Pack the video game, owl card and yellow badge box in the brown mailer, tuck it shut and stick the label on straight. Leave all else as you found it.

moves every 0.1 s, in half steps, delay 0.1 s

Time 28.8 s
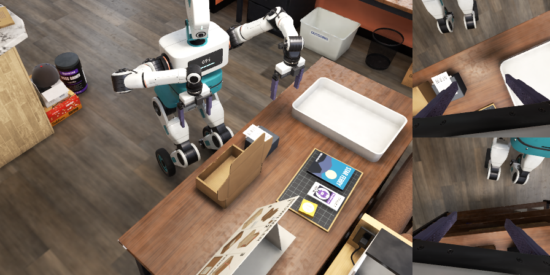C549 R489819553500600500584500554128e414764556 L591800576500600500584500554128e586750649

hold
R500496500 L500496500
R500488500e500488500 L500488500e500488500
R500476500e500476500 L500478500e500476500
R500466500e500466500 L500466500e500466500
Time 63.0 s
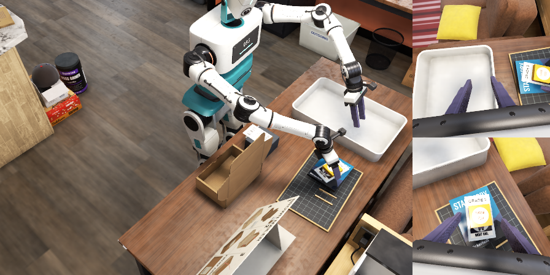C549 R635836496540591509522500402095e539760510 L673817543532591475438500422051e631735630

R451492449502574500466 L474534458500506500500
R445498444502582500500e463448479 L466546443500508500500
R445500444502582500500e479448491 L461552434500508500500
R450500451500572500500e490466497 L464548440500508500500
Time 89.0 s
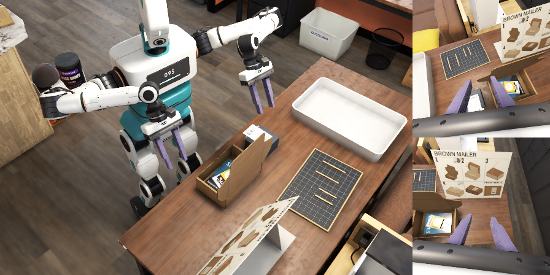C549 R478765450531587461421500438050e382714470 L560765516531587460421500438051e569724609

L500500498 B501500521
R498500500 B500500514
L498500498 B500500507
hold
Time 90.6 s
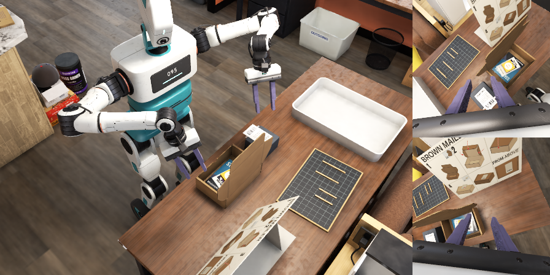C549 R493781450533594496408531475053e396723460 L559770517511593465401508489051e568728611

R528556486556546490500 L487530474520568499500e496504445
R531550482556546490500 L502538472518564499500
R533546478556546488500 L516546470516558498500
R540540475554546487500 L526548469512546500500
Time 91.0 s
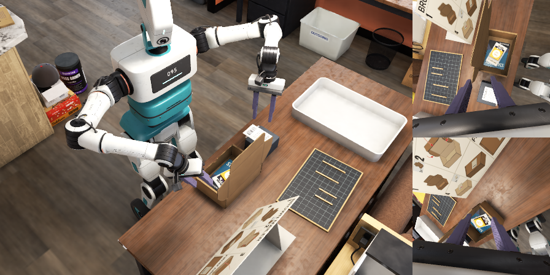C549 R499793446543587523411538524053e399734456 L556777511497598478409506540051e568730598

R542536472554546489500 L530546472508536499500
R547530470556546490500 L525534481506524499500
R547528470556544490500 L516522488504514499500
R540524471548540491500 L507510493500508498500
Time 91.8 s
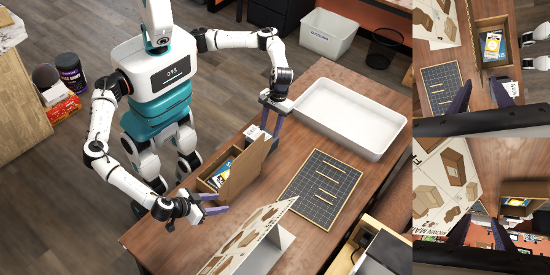C549 R515805435574553541450504587053e407755453 L563788505492599488426502567051e566735587

R502502498502502498500
hold
hold
R503500505 L495502493502500500500
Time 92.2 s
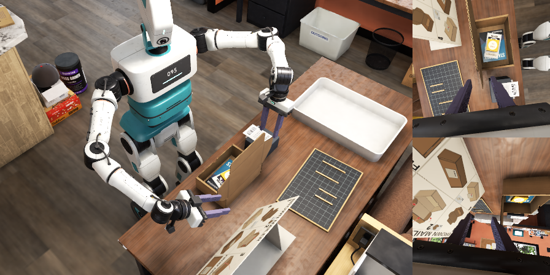C549 R516806434576551540453501588053e408756453 L563788505492599488426502567051e566735587

R509500511500500502500 L488506484
R518502519502500502500 L480512473502500502500
R523502521504500503500 L473520464502500502500
R520502519e514488500 L467528459502500502500
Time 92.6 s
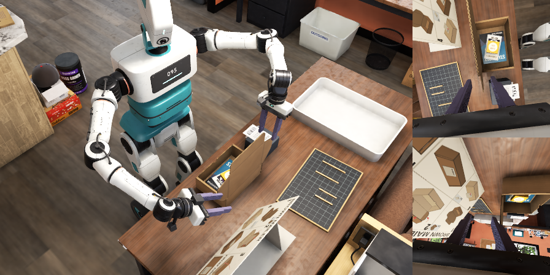C549 R518806436576551540453501588053e408756453 L560789502491599489426501567051e564735583

R514500514e510488499 L467536459
Re502496500 L470538466
L474536472
L481526479
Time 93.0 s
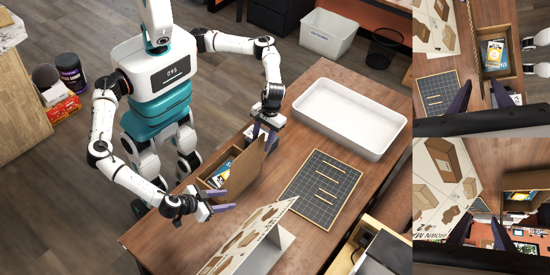C549 R522806439575552541453499588053e410755453 L554796493490599490426499567051e561738574

R500500500 L488516488
L495506495
hold
L500500500
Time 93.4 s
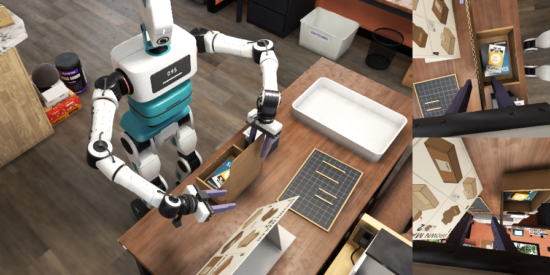C549 R522806439575552541453499588053e410755453 L551800490490599490426499567051e560740572

L500500500500500500460
L500500500500500500460
L500500500500500500460
hold
L500500500500500500471
hold
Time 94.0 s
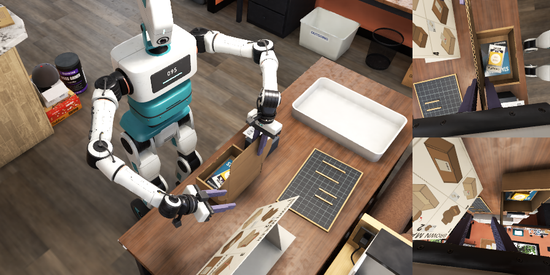C549 R522806439575552541453499588053e410755453 L551800490490599490426499567011e560740572

hold
hold
R495500503500498502500
R491500509
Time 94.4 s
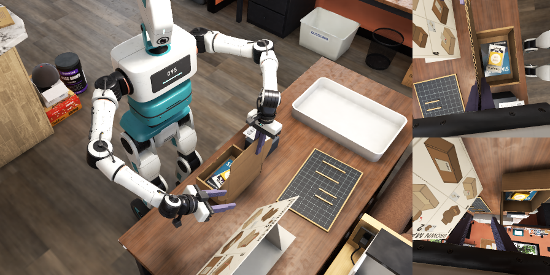C549 R522806439575552541453499588053e410755453 L551800490490599490426500567003e560740572

R483500520500492500500
R476500529500482500500
R476500539502476500500
R484500544502472500500
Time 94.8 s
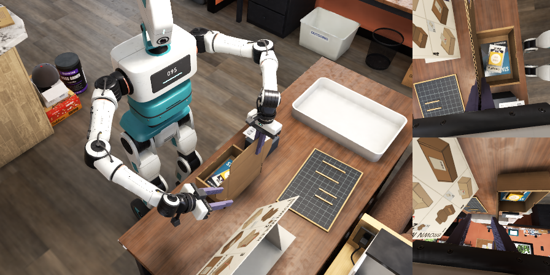C549 R518806444571552547445499584053e409754453 L550800490490599490427499568003e560740571

R491500549500470500500 L504500499500496500500
R501500553500472500500
R509500550502476500500
R518500543502484500500
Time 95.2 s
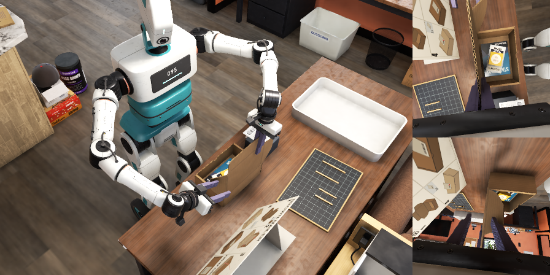C549 R516806452562552559431499573052e413755454 L550800490489599491428499569003e560740571

R525500538500490500500
R530500530
R531500521
R525500512
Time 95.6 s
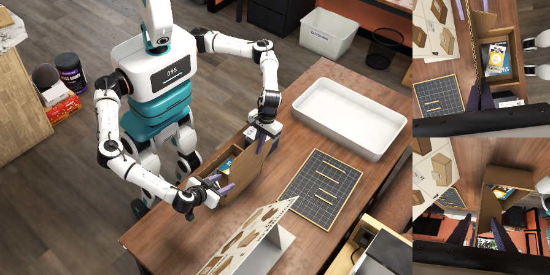C549 R520806460556552564425499566053e419756455 L551800490490599491426499568003e560740571

R515500506
hold
hold
R504500501500502500460
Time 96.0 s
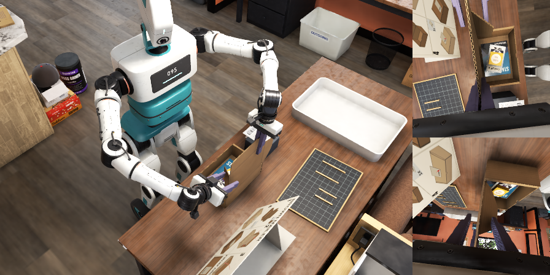C549 R524806461556552564425499566053e422756455 L551800490490599490426499567003e560740572

R502500500500502500460
R502500500500502498460
hold
R502500498500500500461
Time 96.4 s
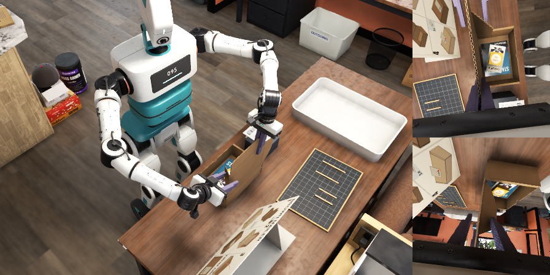C549 R524806462557552564425499567039e421756455 L551800490490599490426499567003e560740572

R502500498
hold
hold
hold
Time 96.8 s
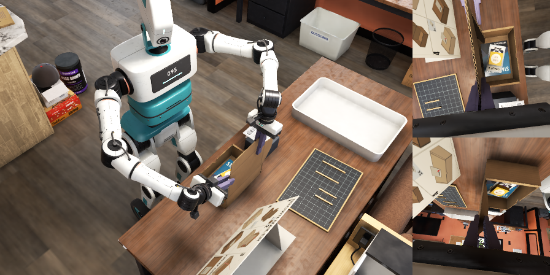C549 R524806461557552564425499567005e422756455 L551800490490599490426499567003e560740571

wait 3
L500500500500498500540
L500500500500498500540
L500500500500498500540
L500500500500498500540
L500500500500498500540
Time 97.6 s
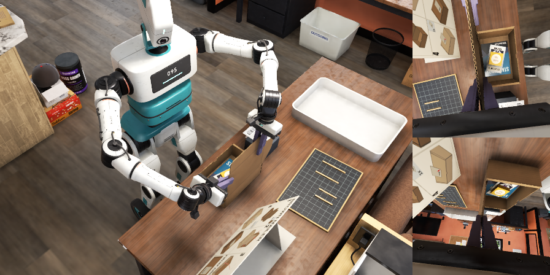C549 R524806462556552564425499566004e422756455 L551800490490599490426499567022e560740571

L500500500500500500520
hold
hold
L505494505
L514486516
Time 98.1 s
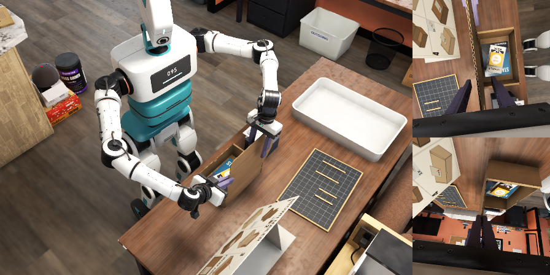C549 R524806462556552564425499566004e422756455 L551800490490599490426499567053e560740571

L528470530
L544456547
L558456547
L568466534
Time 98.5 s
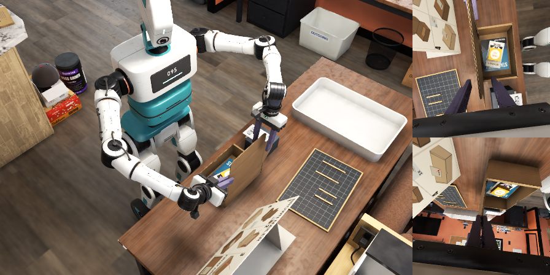C549 R524806462557552564425499566004e422756455 L558793498490599490426499567053e563737580

L570484516
L571506500
L555536494
L533562495
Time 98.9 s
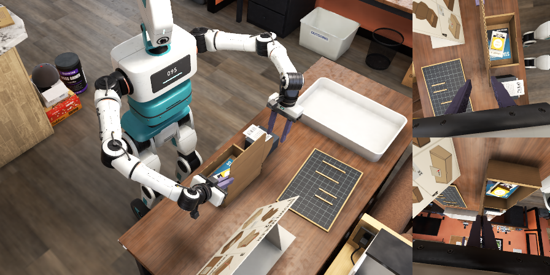C549 R524806462557552564425499567004e422756455 L572790500489599490426499567053e563737579

L512562498
L501542504
L493524509
L486518514
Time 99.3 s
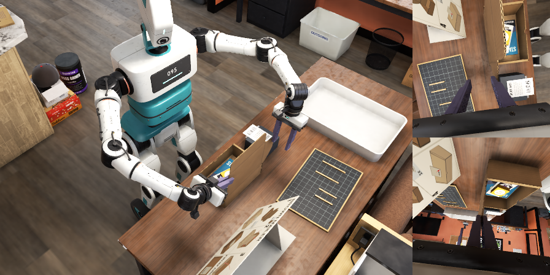C549 R524806462556552564425499566004e422756455 L576802500490599491426499567053e564742579

L477514519
L471508522
L465502519
L462500513e505494519
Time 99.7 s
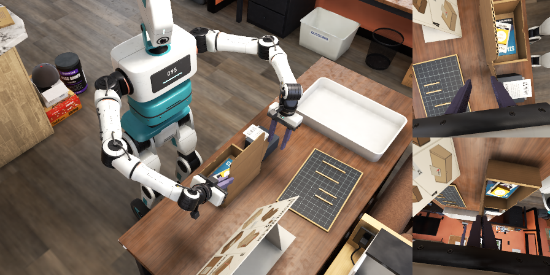C549 R524806462556552565424499565004e422756455 L572804504490599490426499567052e567743585

L457500504e501490508
L454500496
L458500486
L463500477
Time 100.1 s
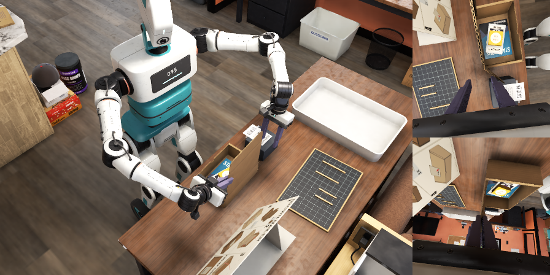C549 R523806462555552565424499565005e423756455 L564804506491599491426499567052e567742587

L472500470
L479500465
L484500468
L487500476
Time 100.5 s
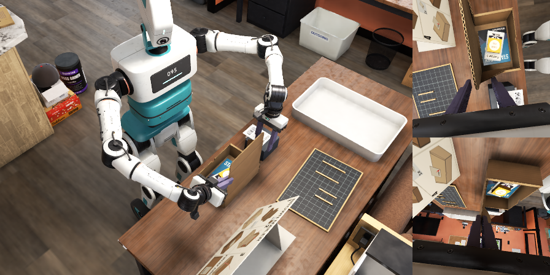C549 R523806461556552565425499566004e422756455 L558805501490599491426499567052e565742582

L492500485
hold
hold
L498498498498498500460
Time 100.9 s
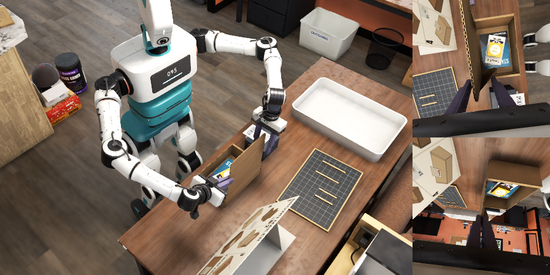C549 R524806461556552564425499566004e422756455 L557805498490599491426499567053e564742579

L498498498498498500460
L501498496500500500460
hold
L500500498498500502468
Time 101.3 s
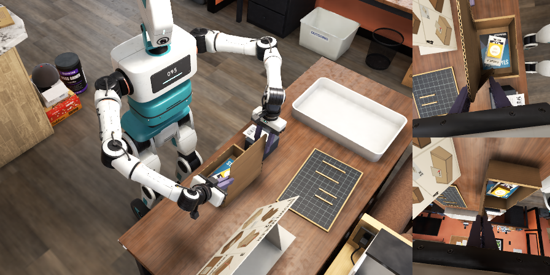C549 R524806461557552564426499567004e422756455 L556805498490599491426499567032e564742579

hold
L498500500500500500500
hold
hold
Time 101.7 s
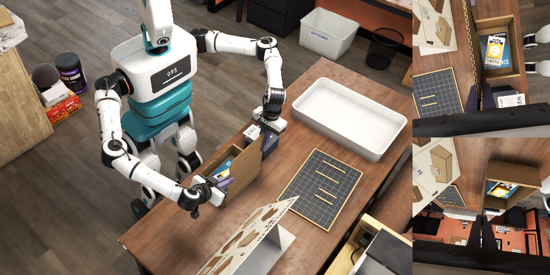C549 R524806462556552565425500566004e422756455 L556805498490599490426499568005e564742579

hold
L500500498500498500540
L500500498500498498540
L500500498500498498540
L500500498500498498540
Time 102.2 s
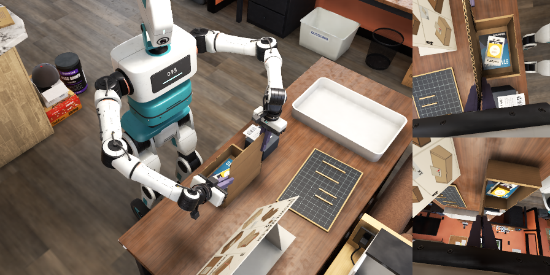C549 R524806461556552565425499566004e422756455 L556805498489599491426498568009e564742579

L500500498498498500522
L500500500
hold
hold
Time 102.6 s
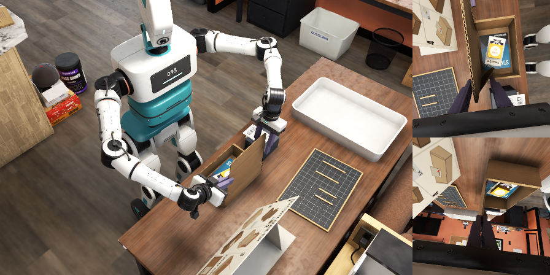C549 R524806461557552564425499567004e422756455 L556805498490599490426499567053e564742579

R500500502 L501500504500496500500
R497500504498500498500 L505498511498488502500
R495500507495500493500 L507496521494478501500
R490500511490500488500 L507494533490468501500
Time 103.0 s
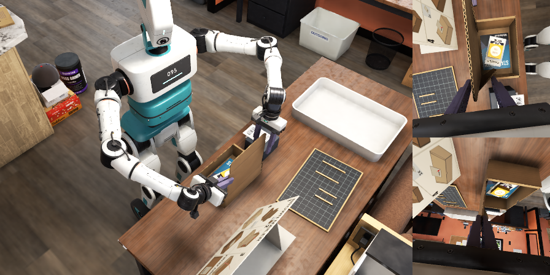C549 R523806462557552564425501567004e419756455 L557804499490599488422500562053e566742584

R482504516484500482500 L498498540488470498500
R475506523477500475500 L487506539489480494500
R470512526472500470500 L475514535491490491500
R468516528470500466500 L467520532493496489500
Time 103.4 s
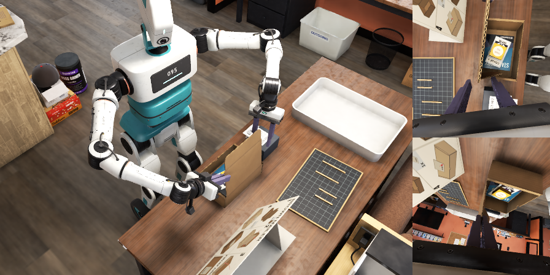C549 R520806465564551557427518566004e409756453 L556805507495598479412506547053e570742595

R466520528469498463500 L468526530494500487500
R466524528469498465500 L470532528494500485500
R468528526467500465500 L470536526494500485500
R470532524467500465500 L472538524494500487500e502504512
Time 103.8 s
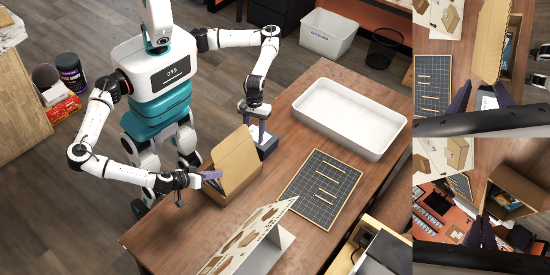C549 R513809472577544546436551558004e390761455 L549810513506596474412517545053e571743602

R473534520469498465500 L477534521492500487500
R477536519472498468500 L483524520494500487500
R482530514477500475500 L489500521497502494460
R489522507484500486500 L495464522498506498460
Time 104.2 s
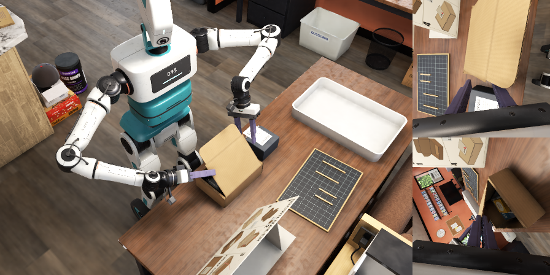C549 R508816477587532537454578542004e378771461 L544817518516594469415529544053e571744604

R495512503491500493500 L487442522503512506460
L469440520510522518460
L450448511513528524477
L437456501515530526500
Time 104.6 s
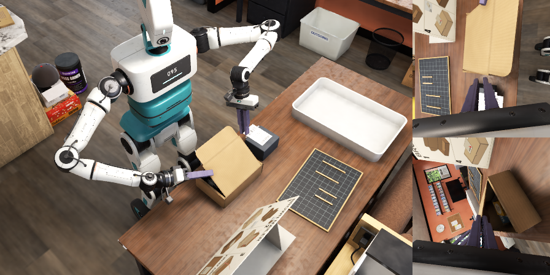C549 R506819478590528534460584535004e375775463 L541807523508595469418524552001e571740609

L426470478511524520500e493482449
L417486444507512511500e486480413
L412498421503506505500e474486385
L410504411502502502500e462488380
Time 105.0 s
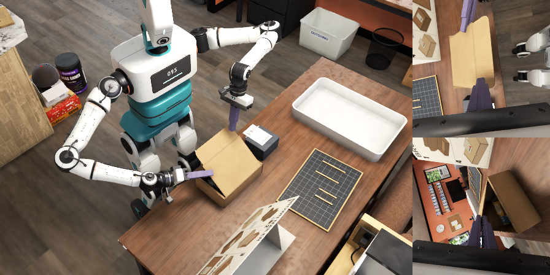C549 R506819478590529534460584535004e375775463 L523800516490597477426508567000e568736592

L411508411e453490386
L416514420e449496400
L430522440496500499500
L448532466494500497500
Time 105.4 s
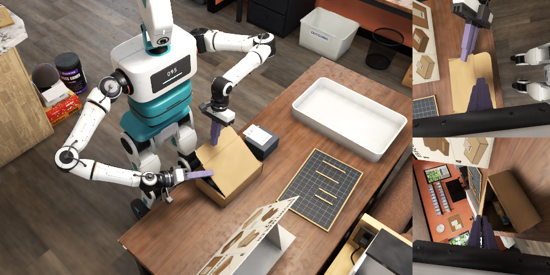C549 R506819478590528534460584535004e375775463 L506802500489597479427507567000e559735573

R500502500 L467544487493500495500
L482552498487500490500
R502498502500500498500 L496560497482500483500
R501494504501500496500 L509562493475498474500
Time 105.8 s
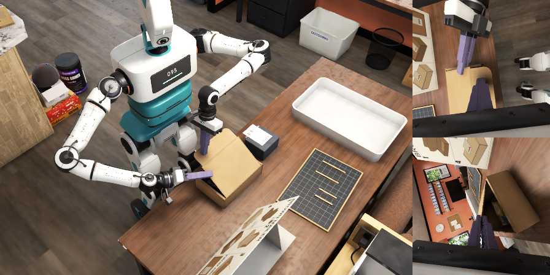C549 R506820477589529534459585534004e375775463 L498810495494596473427514567000e555736566

R501496508499500494500 L520556487472498470500
R498498512499498492500 L525548481474500472500
R496502516496496487500 L523544483479500477500
R493510519490496482500 L516542488486500484500
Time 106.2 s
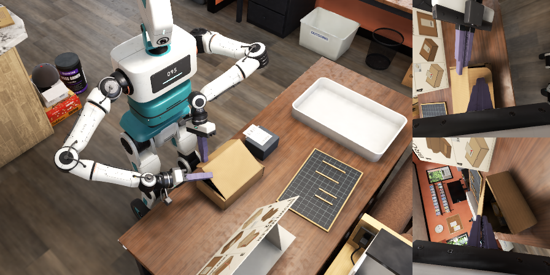C549 R506821477591527531463588531004e373778465 L500822493514588454433543561000e551739560

R491510519491496481500 L509536493493500491500
R494508517494494485500 L506528497497500495500
R496502516497494492500 L506518497
L508510497
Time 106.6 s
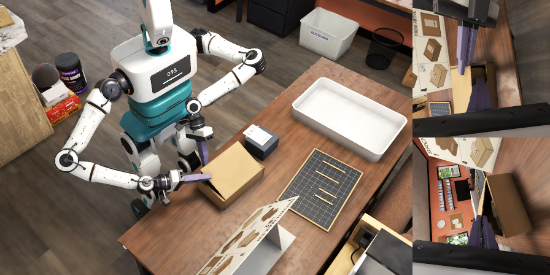C549 R504825478594521529472593523004e372785469 L500827492519584450436550559000e549742558

hold
hold
R498494514503496496500 L502502502
L497496508e496494497
R498496512501494494500 L490474513e498478502
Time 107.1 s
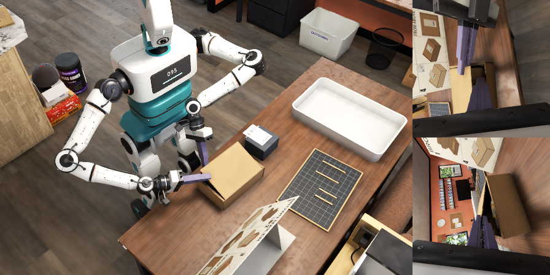C549 R504825478594520529474594522004e371786469 L500828493519584450436550559000e549742558

R499500510499496494500 L490450513e499464508
R499504504497498495500 L507442507505500507500
L532448500514500514500
L559476494525502526500
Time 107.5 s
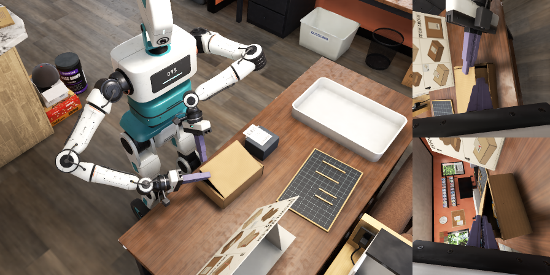C549 R504825480594517531476595521004e371787470 L499819495518585451435548559000e550736560

R500504502 L572506494530502532500
L557522496524502528500
L534526501516502518500
L514522504
